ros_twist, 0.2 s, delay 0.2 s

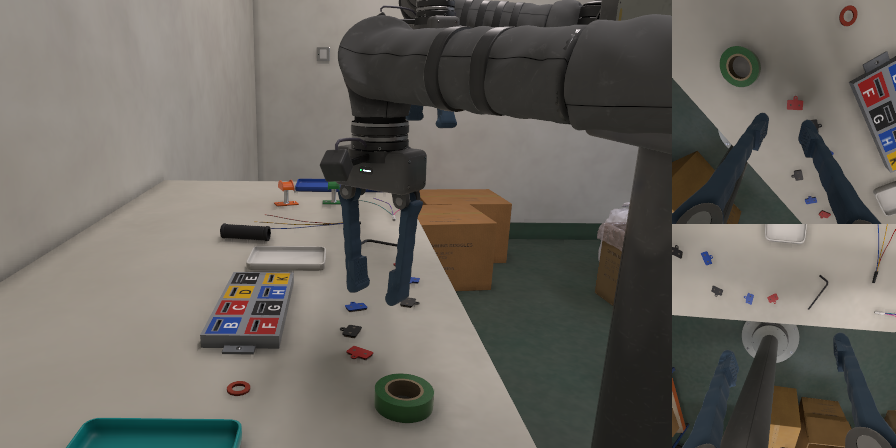R 400 -115 1065, 0 0 -100, 19 -98 0, 124. L 529 237 898, -1 0 -100, 72 -70 -1, 41. Camera 609 836 1142, -5 -96 -27, -100 5 1

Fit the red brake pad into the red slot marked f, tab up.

right_twist: {linear: {x: 0.000, y: 0.000, z: 0.000}, angular: {x: 0.00, y: 0.00, z: 0.00}}
right_gripper: {position: 0.124}
left_twist: {linear: {x: 0.026, y: 0.006, z: -0.060}, angular: {x: 0.01, y: -0.03, z: 0.11}}
left_gripper: {position: 0.041}
